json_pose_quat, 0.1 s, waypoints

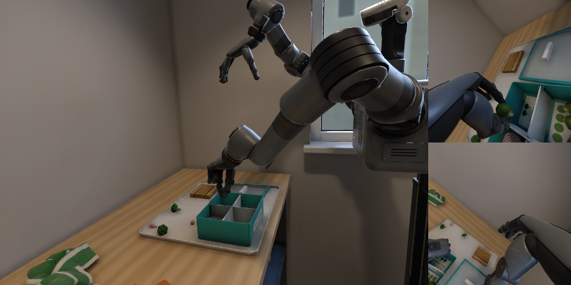R 504 51 477, 0 0 -100, 100 0 0, 96, tips 17 -13 122, 29 106 123, 6 107 125, -18 107 121. L 547 178 113, 15 4 -99, -79 61 -9, 11, tips 16 -26 123, 25 -63 124, 6 -44 64, -14 -42 57. Base. Camera 271 928 427, 35 -92 -19, -94 -35 -6
{"right": {"position": [0.504, 0.051, 0.477], "rotation": [0.000, -0.707, -0.707, 0.000], "gripper": 0.096, "thumb": [0.017, -0.013, 0.122], "index": [0.029, 0.106, 0.123], "middle": [0.006, 0.107, 0.125], "ring": [-0.018, 0.107, 0.121]}, "left": {"position": [0.547, 0.178, 0.113], "rotation": [0.076, -0.442, 0.894, -0.014], "gripper": 0.011, "thumb": [0.016, -0.026, 0.123], "index": [0.025, -0.063, 0.124], "middle": [0.006, -0.044, 0.064], "ring": [-0.014, -0.042, 0.057]}, "base": [0.000, 0.000, 0.000]}

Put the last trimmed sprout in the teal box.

{"right": {"position": [0.503, 0.051, 0.477]}, "left": {"position": [0.499, 0.162, 0.111], "rotation": [0.089, -0.374, 0.923, -0.016], "gripper": 0.000, "thumb": [0.017, -0.035, 0.121], "index": [0.024, -0.056, 0.123], "ring": [-0.013, -0.042, 0.057]}, "base": [0.000, 0.000, 0.001]}
